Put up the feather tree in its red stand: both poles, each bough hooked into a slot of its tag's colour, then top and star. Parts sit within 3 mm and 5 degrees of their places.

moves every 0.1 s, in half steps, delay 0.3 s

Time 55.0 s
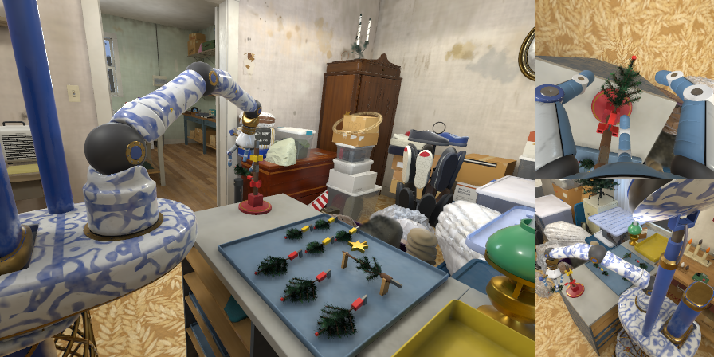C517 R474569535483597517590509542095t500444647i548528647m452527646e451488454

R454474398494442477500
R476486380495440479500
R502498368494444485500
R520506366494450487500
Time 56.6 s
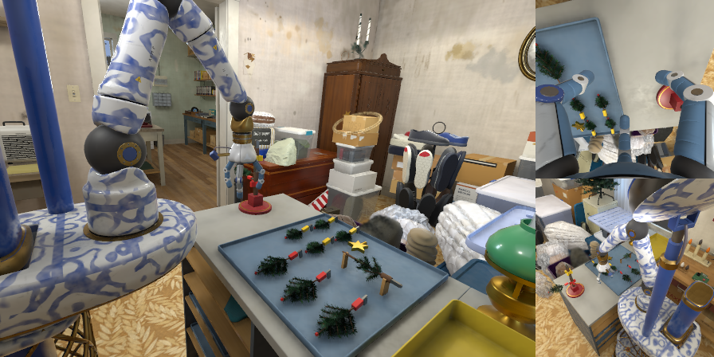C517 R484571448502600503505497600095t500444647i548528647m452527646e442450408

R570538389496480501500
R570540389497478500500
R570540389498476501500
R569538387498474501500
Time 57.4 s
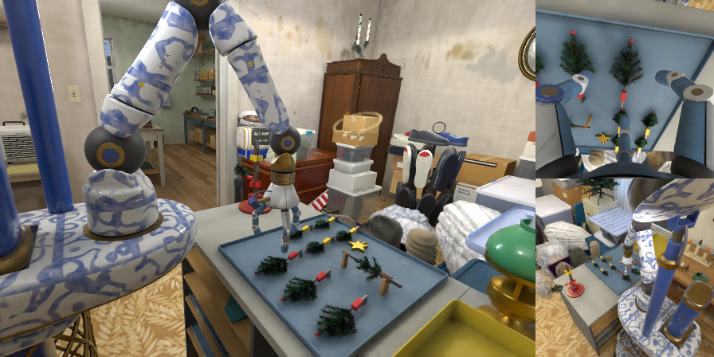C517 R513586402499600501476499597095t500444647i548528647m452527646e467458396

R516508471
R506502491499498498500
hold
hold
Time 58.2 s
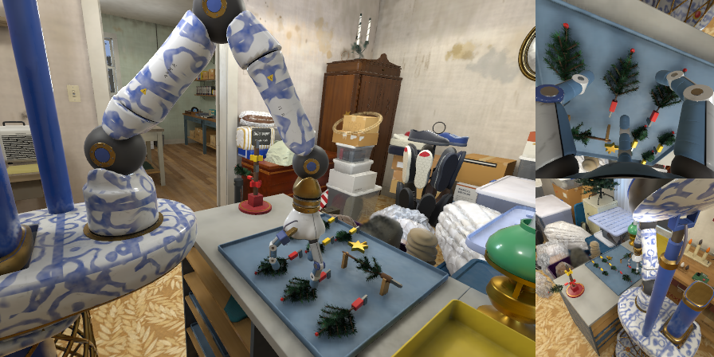C517 R524593382500600500459500591095t500444647i548528647m452527646e477464386

R504544502
R501548502
R501546502
R500536500
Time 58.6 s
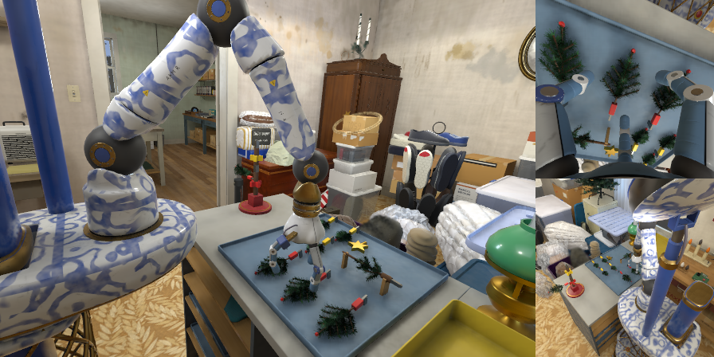C517 R524596383500600500459500591095t500444647i548528647m452527646e480466386

R500524500
R500510500
hold
R500500500
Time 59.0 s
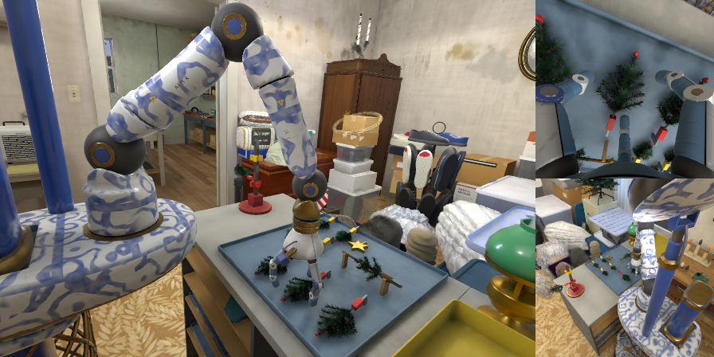C517 R524606383500600500459500591095t500444647i548528647m452527646e486472385

Rt500506500i496497500m505497500
hold
Ri496497500
Rt500504500i495498500m505497500
Rt500504500i495498500m505497500
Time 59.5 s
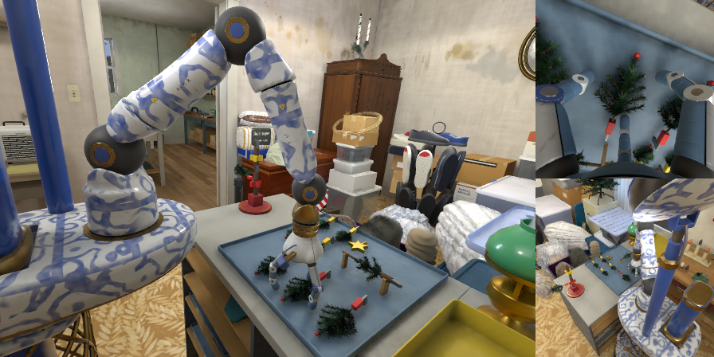C517 R524607383500600500459500591094t500445647i548528647m453527646e487473385

Rt500504500i496498500
Rt500499500i496497500m500500501
Rt500499500i496497500m499500500
Ri496497500
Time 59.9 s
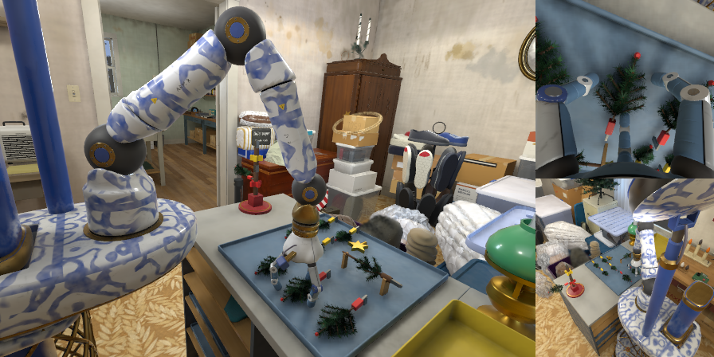C517 R524607383500600500459500591081t500451647i542525647m459524646e486473385

Ri499500500
Rt500504500i496498500m505497500
Rt500508499i492496498m510495499
Ri492495498
Rt500508499i491495498m510494499
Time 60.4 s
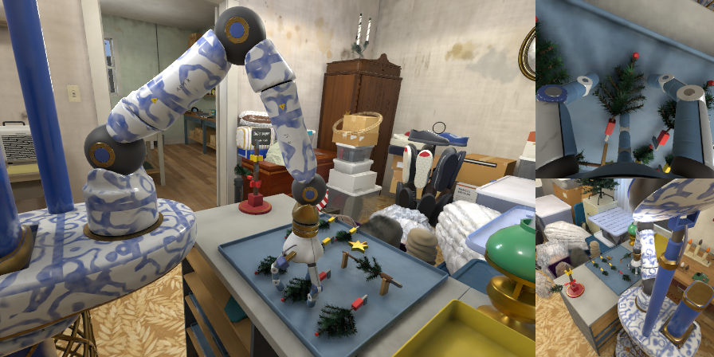C517 R524607383500600500459500591077t500452647i538522647m459523647e486473385

R500490500
R500476500
R500452500m509494499
R500428500
R500424500
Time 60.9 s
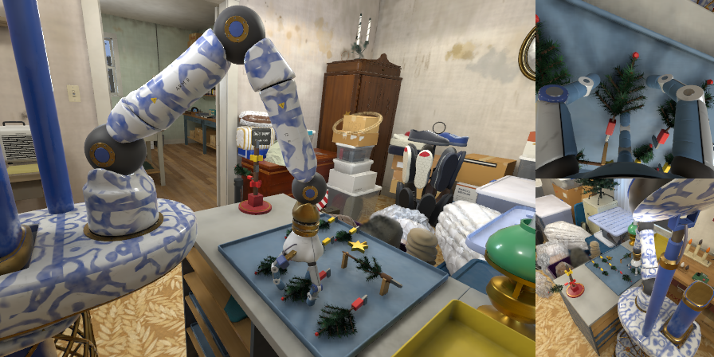C517 R524607383500600500459500591075t500453647i537521646m460524647e486473385

R500440500
R500464500
R500484500
hold
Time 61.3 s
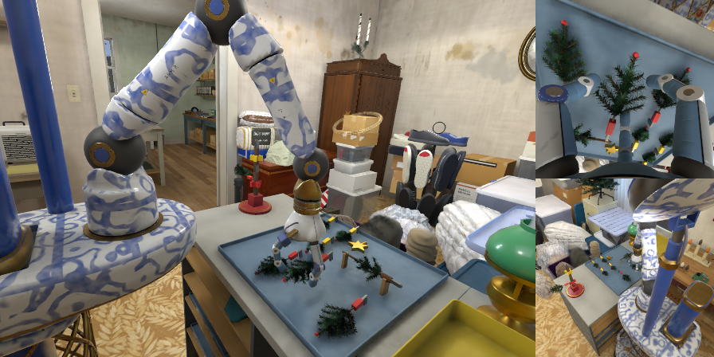C517 R524592383500600500459500591075t500453647i537521646m460524647e478465385

hold
hold
R491496519500500503500
R479490542m508493498
R462484574499500506500e475484547
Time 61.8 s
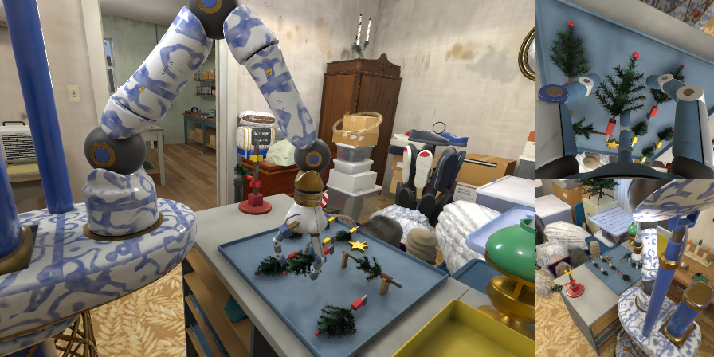C517 R524589383500600500459500591075t500453647i537521646m460524647e475462385

R448480599496500508500e466482559
R441478613495502511500e463482558
R439478617496500508500
R438478616496500508500
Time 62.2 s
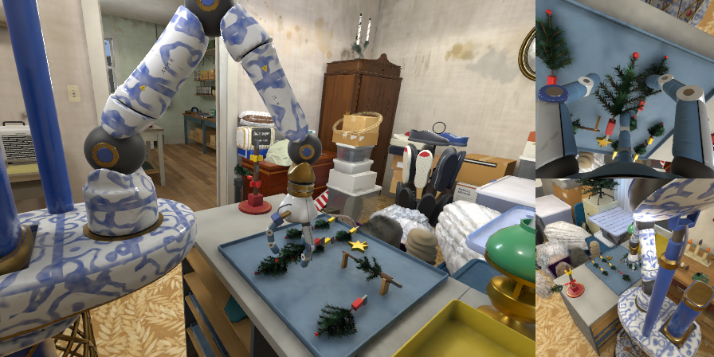C517 R519587394497600499459500591075t500453647i537521646m460523646e472460390

R438476616495500506500
R438476616495500506500
R438476616495498506500
R439476615496500505500
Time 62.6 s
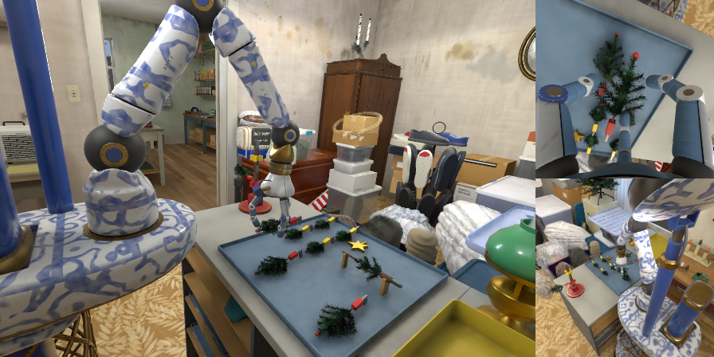C517 R505582418492600495460501591075t500453647i537521646m460523646e464457402

R438478616495500503500
R438478616495500503500
R438478616495500503500
R438478616495502503500
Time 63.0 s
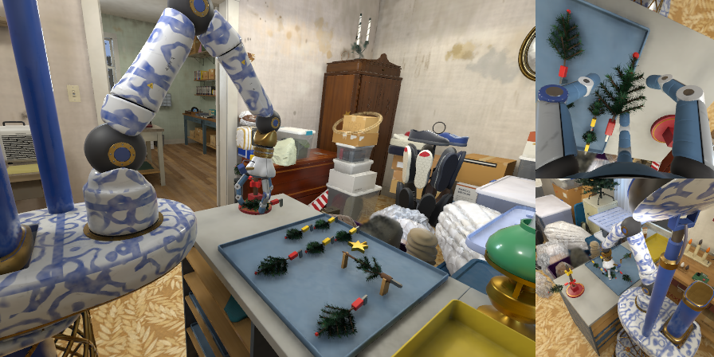C517 R492577442489599490459504591075t500453647i537521646m460523646e457456412

R438480616495502503500
R439482615498502504500
R442484612498502504500e483532559
R449488600498500504500
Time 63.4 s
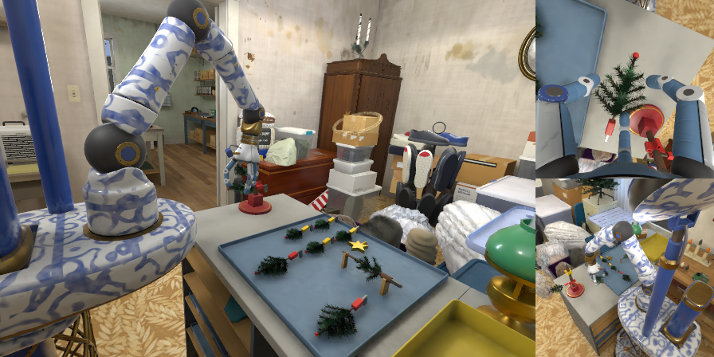C517 R479572466487598485460508591075t500453647i537521646m460523646e453459422

R458492586498500504500
R472496561
R483498539500500503500
R493498517
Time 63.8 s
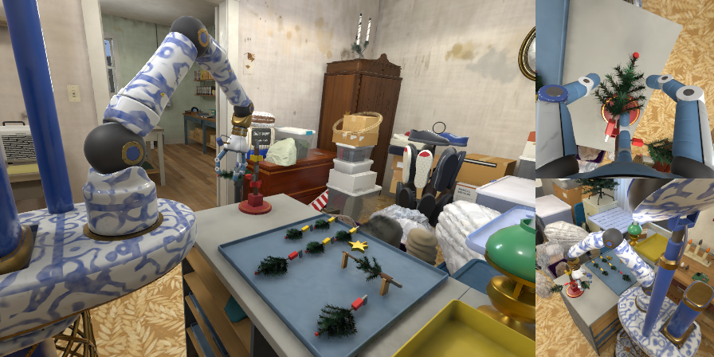C517 R467569488484597483460510591075t500453647i537521646m460523646e450466434

hold
R500500500
Ri493494499
R502500499
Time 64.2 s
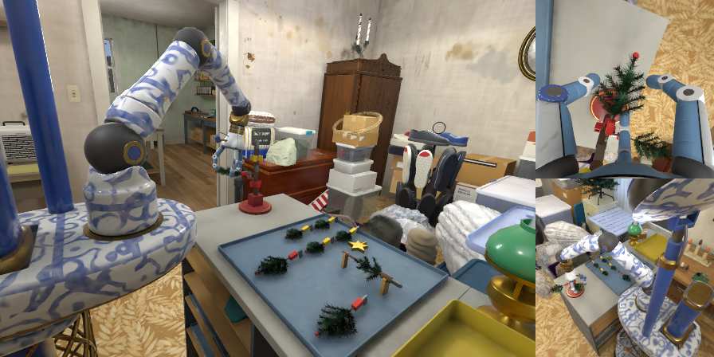C517 R464569495483597482460510591075t500453647i537521646m460523646e449470440

R507504495
R510510493
R509512496
R507510500
R505508504
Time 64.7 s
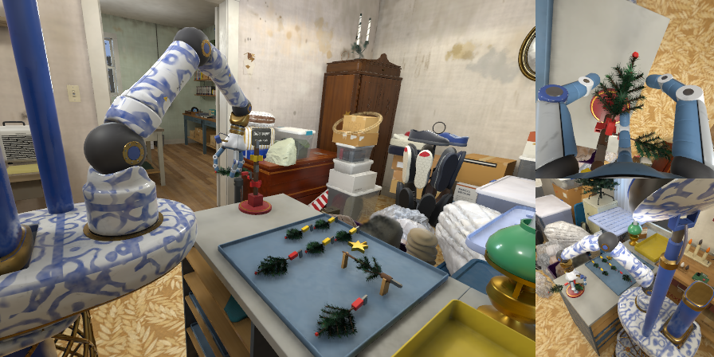C517 R465570495483597482460510591075t500453647i537521646m460523646e450470440

R504508502
R503510500
R500512500
hold
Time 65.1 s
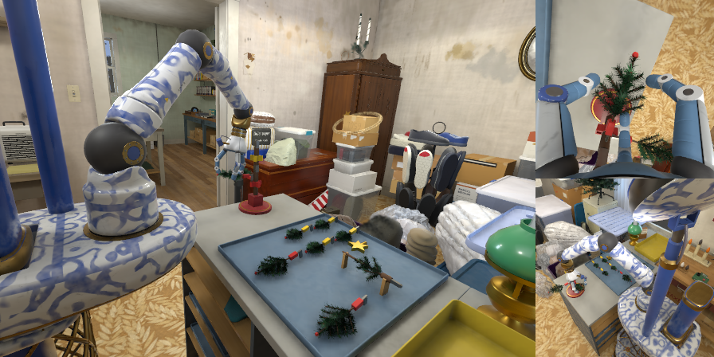C517 R466572495483597482460510591075t500453647i537521646m460523646e451471441

R500502500
hold
hold
R500510500
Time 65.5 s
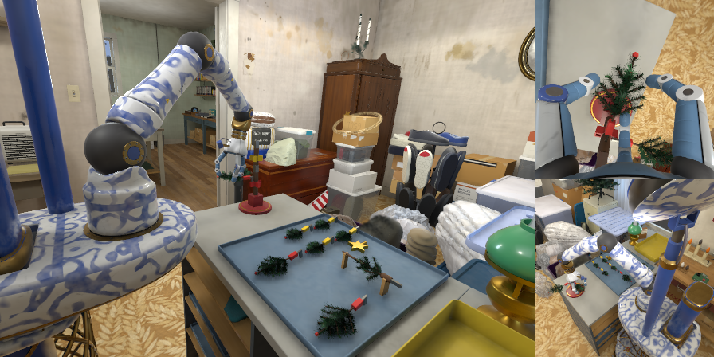C517 R467574495483597482460510591075t500452647i537521646m460523646e451472441

R500520500
R500522500
R500518500t500506499i494497499m506495499
R500510500t500502500i498499500m502498500
Rt500499500i501500500m499500500
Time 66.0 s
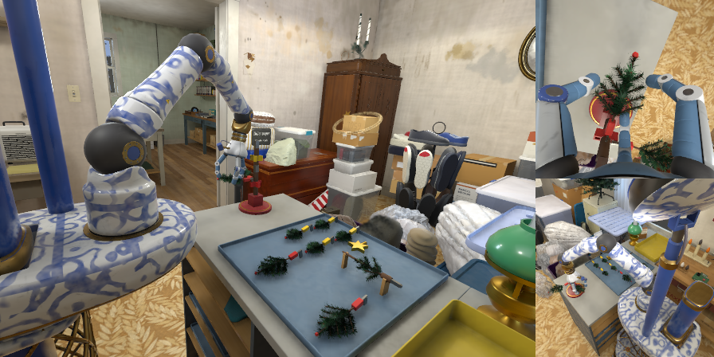C517 R467576495483597482460510591075t500452647i537521646m460523646e452473442

Rt500499500i501500500m499501500
Rt500498500i502501500m498501500
Rt500498500i502501500m498501500
Rt500496500i504502500m497502500
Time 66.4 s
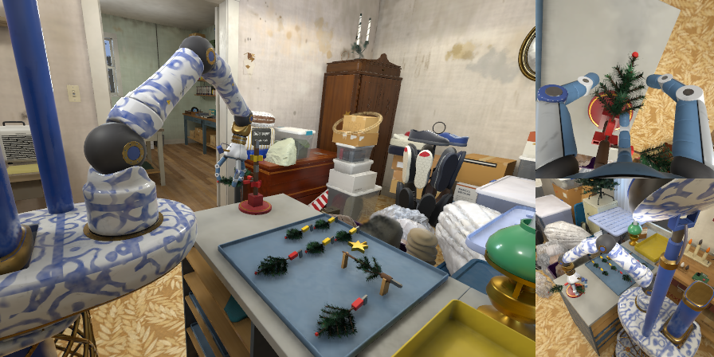C517 R467578495483597482460510591077t500451647i538521647m459523646e452474443

Rt500498500i505503500
Rt500499500i505503500
Rt500501500
hold
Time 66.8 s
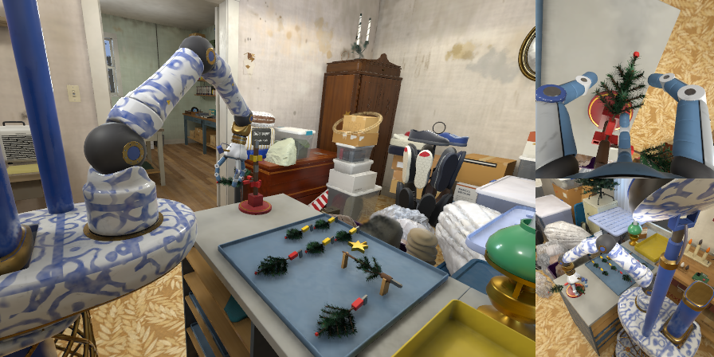C517 R467578495483597482460510591083t500448647i540523647m457525646e452474443

hold
R499488498t500496500i504503500m496502500
R499472498
R499452496502500499500
R500440490503500498500
R505440472505498494500
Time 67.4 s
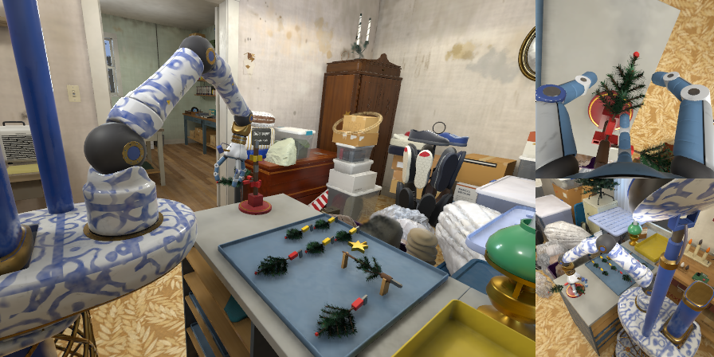C517 R467578495483597482460510591088t500448647i545526647m455526646e452474443

R515452452509496489500
R531470426513494484500
R545488404516494481500
R552508394513496484500
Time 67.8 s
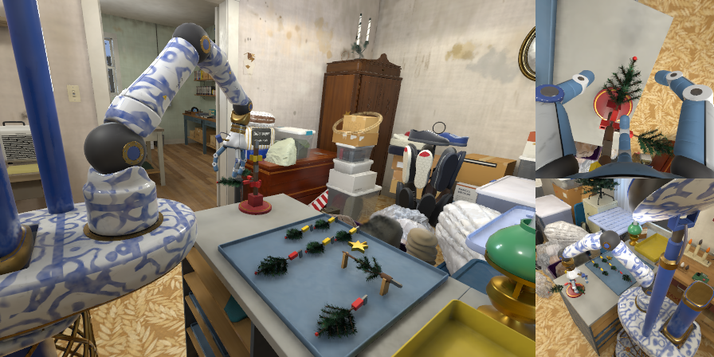C517 R467567493485598484460508591095t500444647i548528647m452527646e449467436

R554526390509496489500
R554538390
R552544390502500499500
R550546391500502500500
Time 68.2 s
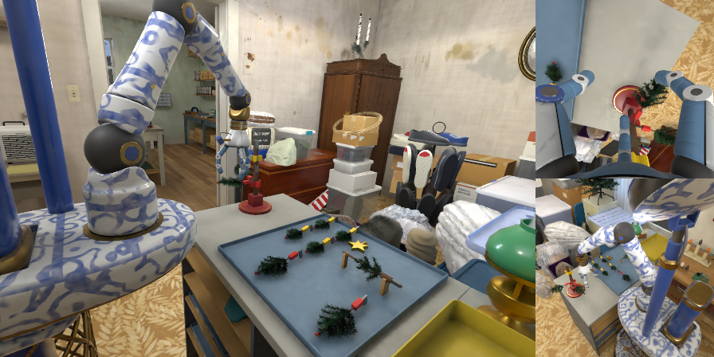C517 R476564475498600495457504590095t500444647i548528647m452527646e445455420

R550548391500502503500
R550548391500504503500
R550546391500504503500e540510481
R550544391501504502500e544512479
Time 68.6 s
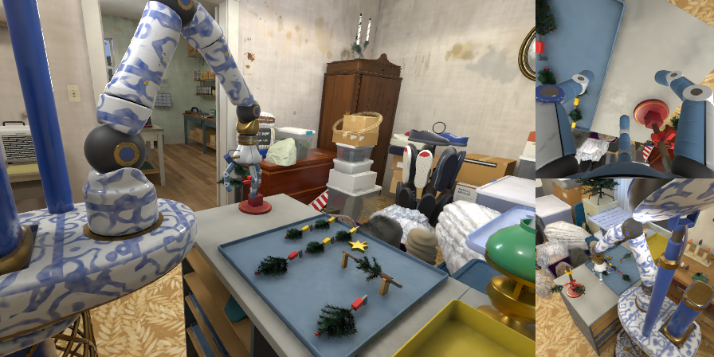C517 R486573452499600498457502590095t500444647i548528647m452527646e448453411

R552542390502504499500
R549542389502502496500
R546540396
R535532421499500496500
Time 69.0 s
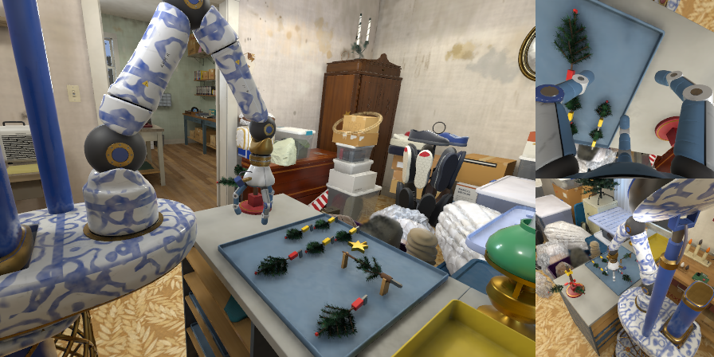C517 R497583429497600499459500591095t500444647i548528647m452527646e457455407

R523522447499500496500
R510510473
hold
hold
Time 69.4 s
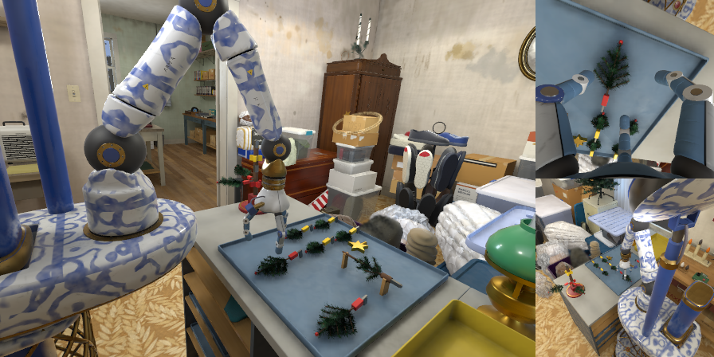C517 R506591408499600500460499591095t500444647i548528647m452527646e468458398

hold
R501508502
R503520500
R503534500
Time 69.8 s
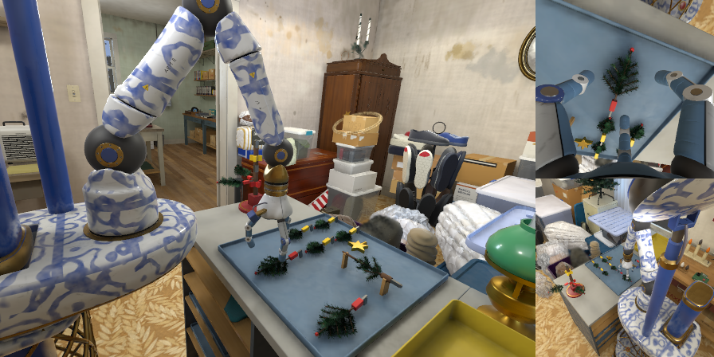C517 R507593405500600500460500591095t500444647i548528647m452527646e469459397

R503544500
R503548500
R503546500
R500536500
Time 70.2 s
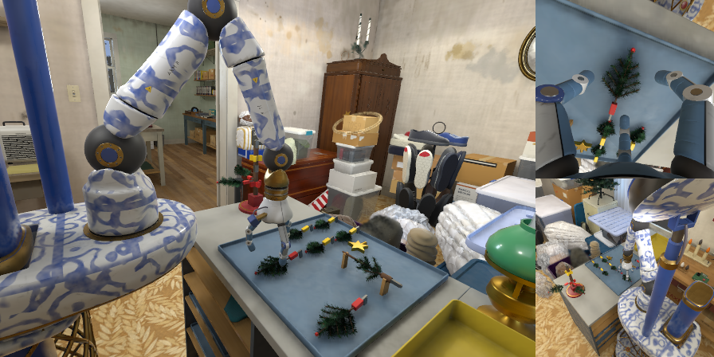C517 R508597405500600500460500591095t500444647i548528647m452527646e472461398

R499524498
hold
R500502500
hold
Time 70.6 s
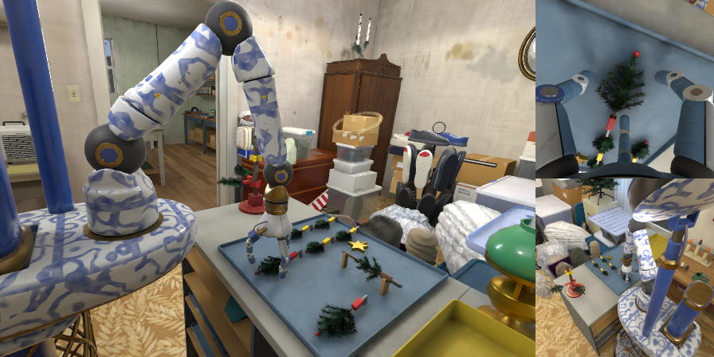C517 R508606405500600500460500591095t500444647i548528647m452527646e480468399

Rt500506500i496497500m505497500
hold
Rm505497500
Rt500504500i496498500m505498500
Rt500504500i496498500m505498500
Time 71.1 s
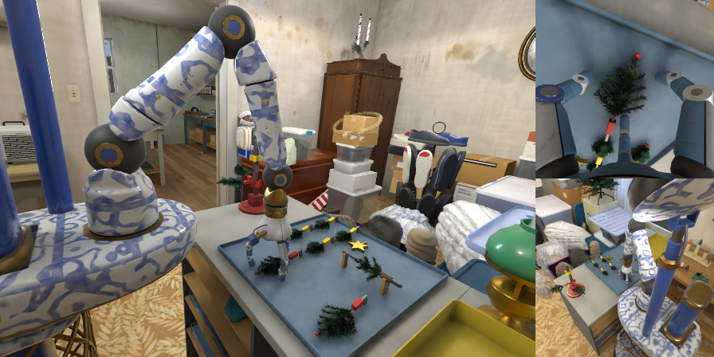C517 R508607405500600500460500591093t500445647i547527647m453527646e481469399

Rt500504500i496498500m504498500
Rt500501500i496498500m500499500
Rt500499500i496498500
Ri496498500
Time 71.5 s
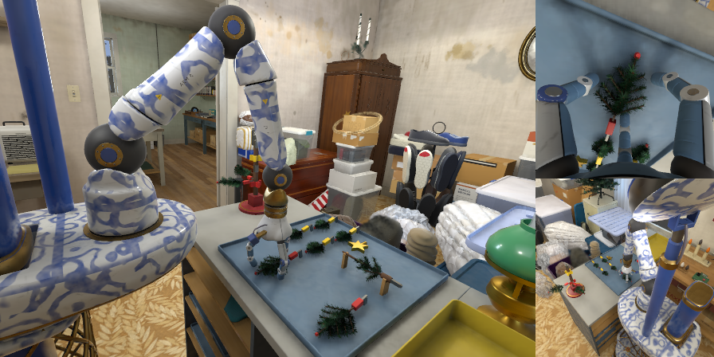C517 R508607405500600500460500591081t500452647i542524647m459524646e481469399

Rt500501500i499500500m501499500
Rt500506499i496498499m506497499
Rt500509499i492495499m510495499
hold
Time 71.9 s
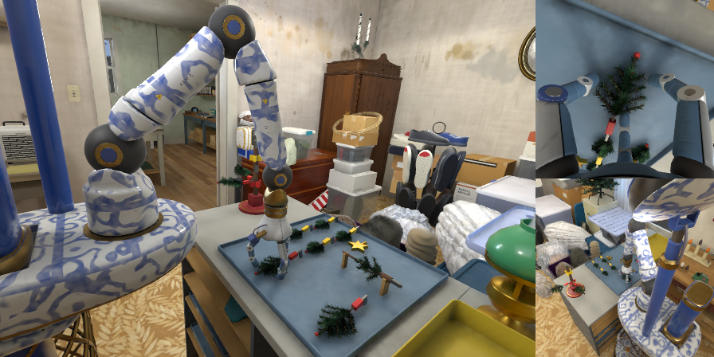C517 R508607405500600500460500591078t500451647i539522647m458524646e481469399

Rt500508499i492494498m509494499
R500490500
R500476500
R500452500i492495499
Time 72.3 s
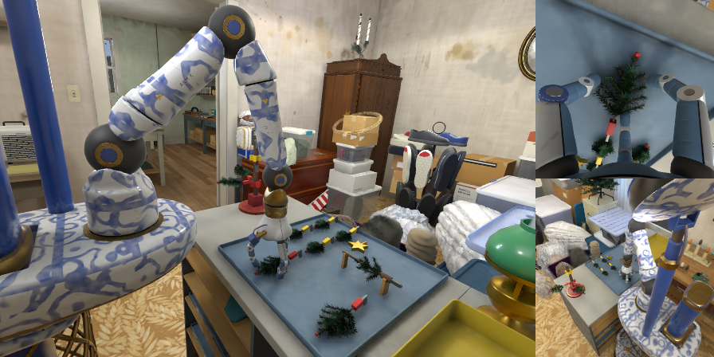C517 R508607405500600500460500591075t500453646i538522647m460524646e481469399

R500428500
R500424500
R500440500
R500464500
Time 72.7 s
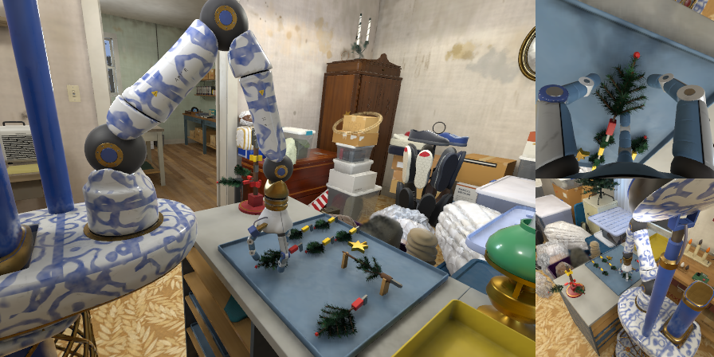C517 R508602405500600500460500591075t500453646i538522646m460524646e477465398

R500484500
hold
hold
hold
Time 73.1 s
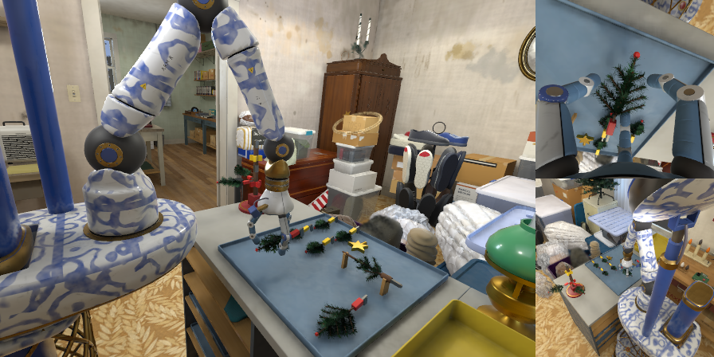C517 R508589405500600500460500591075t500453646i538522647m460524646e467458396

R500494517500490500500e494500516
R500488542498476501500m508493499e490498524
R498480577496456501500
R499474602494442502500
R498470617491434501500
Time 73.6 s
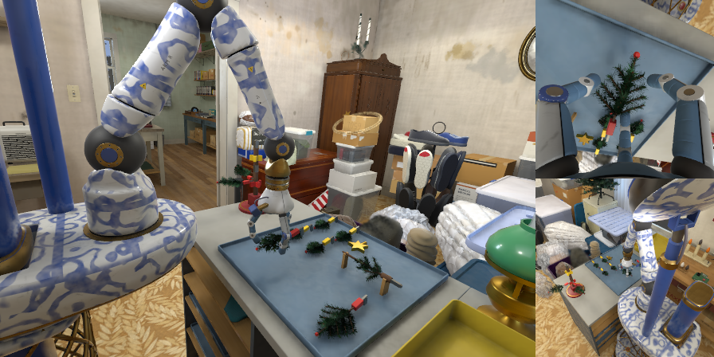C517 R508589406500600500457500590075t500453646i538522647m460524646e466457397

R497470623491432501500
R497470623491430501500
R498470622490430500500
R497470620490432497500
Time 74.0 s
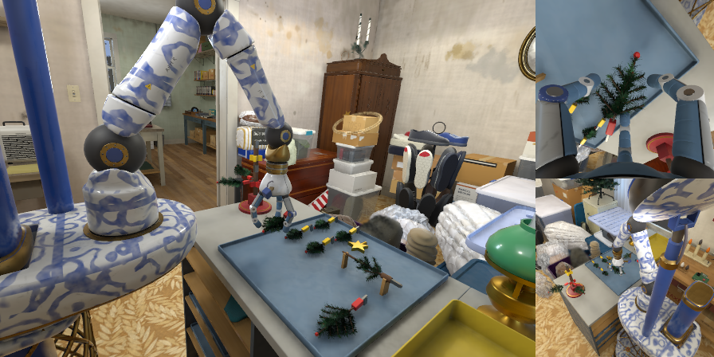C517 R508584425500600495427503568075t500453646i538522647m460523646e464458405

R495470621490434497500
R495470621488436496500
R494472619488438496500
R494474609489442495500
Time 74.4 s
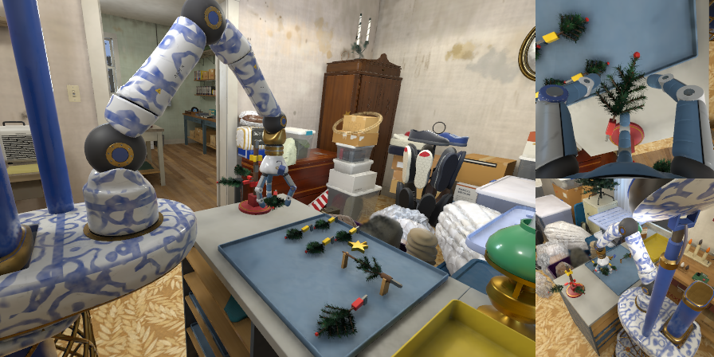C517 R508577450504599488403507523075t500453646i538522647m460523646e463461415

R496478594491450494500
R498486566494466495500
R499492540495480496500
R500496517499490498500
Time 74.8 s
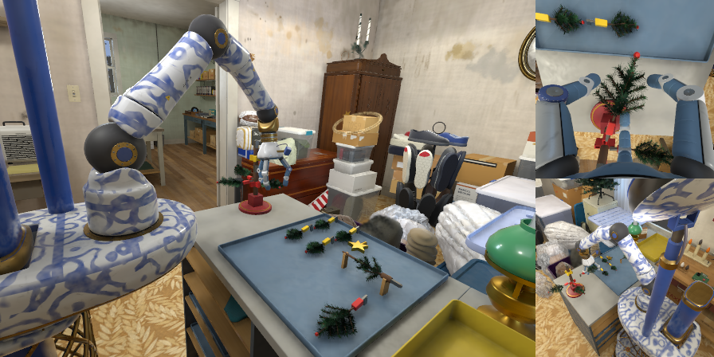C517 R507571475512598483403508478075t500453646i538522647m460523646e463467426

hold
hold
hold
R502504506
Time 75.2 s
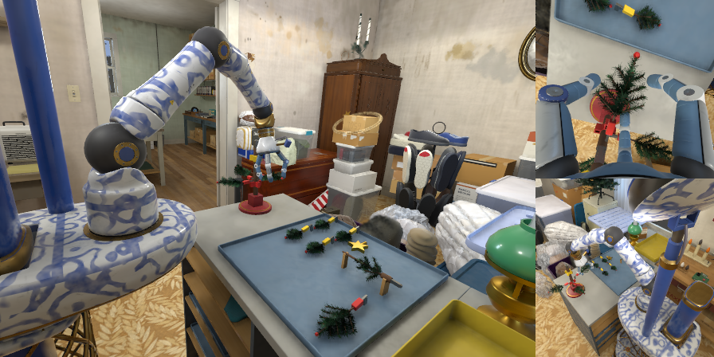C517 R507569485518597482409509460075t500453646i538522647m460523646e463471432

R504508512
R503510510
R499508506
R497508502
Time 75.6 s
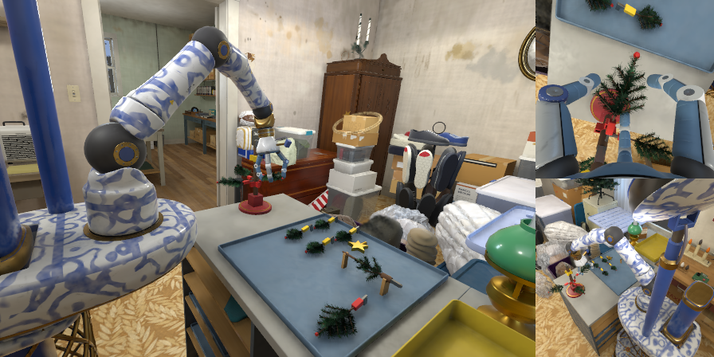C517 R507569485518597482409510460075t500453646i538522647m460523646e463471432

R495510503
R497512502
R500512500
hold
